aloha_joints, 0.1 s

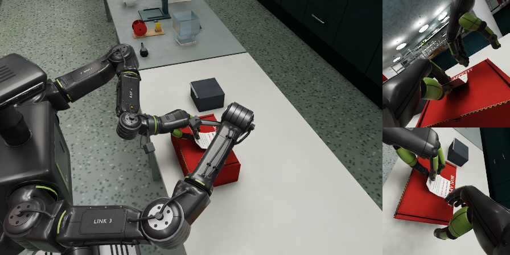R joints 102 27 -81 66 109 -83 -29, 558 -101 142, -6 -13 -99, 31 94 -14, 71, tips 15 4 125, 21 89 125, 4 90 125, -12 90 122, -27 92 108. L joints 104 18 -97 120 29 -101 106, 505 0 130, 59 0 -81, -81 -8 -58, 0, tips 15 -42 124, 24 -51 126, 6 -54 125, -10 -43 56, -22 -41 51. Torso joints 238. Base. Camera 269 -680 866, 23 68 -70, 95 -31 1
[1.812, 0.306, -1.688, 2.098, 0.514, -1.754, 1.844, 0.00, 0.015, -0.042, 0.124, 0.024, -0.051, 0.126, 0.006, -0.054, 0.125, -0.010, -0.043, 0.056, -0.022, -0.041, 0.051, 1.783, 0.469, -1.413, 1.152, 1.911, -1.444, -0.511, 0.74, 0.015, 0.004, 0.125, 0.021, 0.089, 0.125, 0.004, 0.090, 0.125, -0.012, 0.090, 0.122, -0.027, 0.092, 0.108, 0.238, 0.000, 0.000, 0.000]

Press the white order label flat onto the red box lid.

[1.805, 0.295, -1.719, 2.116, 0.501, -1.768, 1.881, 0.00, 0.017, -0.056, 0.119, 0.021, -0.043, 0.123, 0.005, -0.049, 0.122, -0.010, -0.043, 0.056, -0.021, -0.041, 0.052, 1.782, 0.470, -1.413, 1.154, 1.910, -1.442, -0.510, 0.74, 0.015, 0.004, 0.125, 0.021, 0.089, 0.125, 0.004, 0.090, 0.125, -0.012, 0.091, 0.122, -0.028, 0.092, 0.109, 0.239, 0.000, 0.000, 0.000]
